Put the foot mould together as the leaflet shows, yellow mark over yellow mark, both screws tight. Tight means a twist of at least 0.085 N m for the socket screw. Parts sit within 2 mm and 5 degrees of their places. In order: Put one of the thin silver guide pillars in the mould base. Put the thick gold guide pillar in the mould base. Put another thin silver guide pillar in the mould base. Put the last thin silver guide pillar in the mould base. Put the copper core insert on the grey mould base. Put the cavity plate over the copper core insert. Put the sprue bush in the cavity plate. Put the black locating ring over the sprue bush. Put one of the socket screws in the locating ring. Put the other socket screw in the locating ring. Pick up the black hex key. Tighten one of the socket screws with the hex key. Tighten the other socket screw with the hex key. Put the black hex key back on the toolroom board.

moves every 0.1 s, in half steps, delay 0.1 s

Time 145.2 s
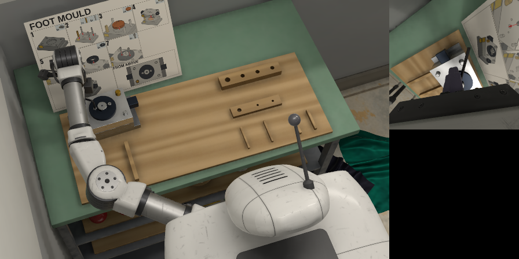C561 R421894489501600501494499600000e448847400

R580498532501496503500
R586498494
R570500453500496500500
R545500426500496500500
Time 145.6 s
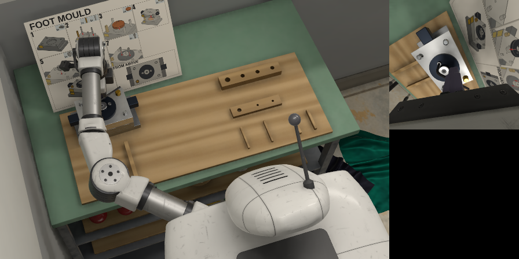C561 R437894493500600502492498600000e450846405

R503500413501496498500
R468500418501496498500
R431500446
R419500476498496499500
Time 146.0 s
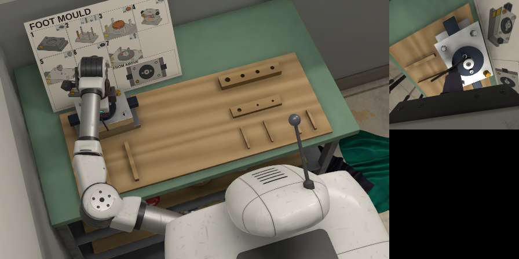C561 R436894477500600502489498599000e446845388

R441500495
hold
hold
R500500500
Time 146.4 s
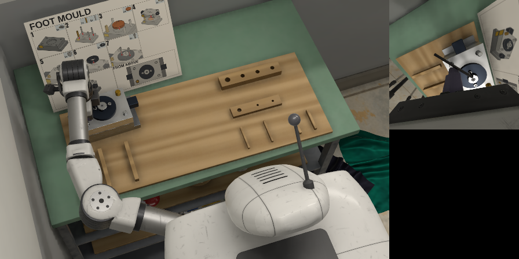C561 R426894476500600501488499599000e446845387

hold
hold
R477500531
R459500560
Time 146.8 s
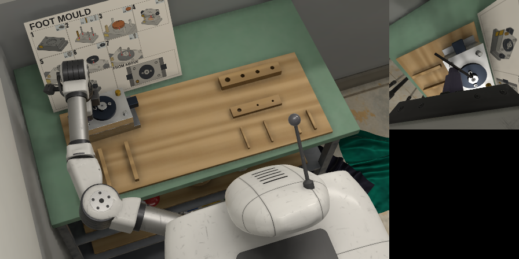C561 R426894476500600501488499599000e446845387

R475502584
R510502587
R550500571
R576498544
